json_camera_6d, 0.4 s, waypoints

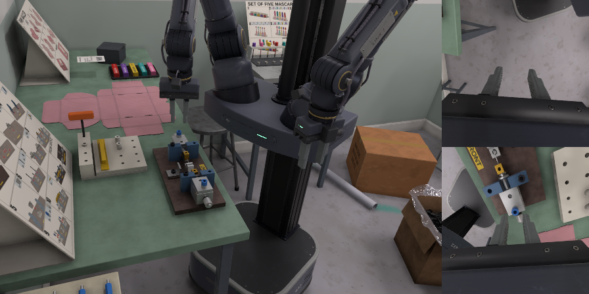R -125 -86 1097, -7 85 52, -99 -2 -10, 24. L 223 34 907, -7 85 52, 89 -18 42, 44. Base. Camera 633, 7 -85 -52
{"right": {"position": [-0.125, -0.086, 1.097], "rotation": [0.076, 0.523, -0.849, -0.994, -0.023, -0.103], "gripper": 0.024}, "left": {"position": [0.223, 0.034, 0.907], "rotation": [-0.453, -0.495, 0.742, 0.889, -0.183, 0.420], "gripper": 0.044}, "base": [0.000, 0.000, 0.000]}

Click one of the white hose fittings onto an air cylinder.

{"right": {"position": [-0.125, -0.087, 1.096], "rotation": [0.076, 0.526, -0.847, -0.994, -0.022, -0.103], "gripper": 0.024}, "left": {"position": [0.223, 0.034, 0.907], "rotation": [-0.453, -0.495, 0.742, 0.889, -0.183, 0.421], "gripper": 0.044}, "base": [0.000, 0.000, 0.000]}
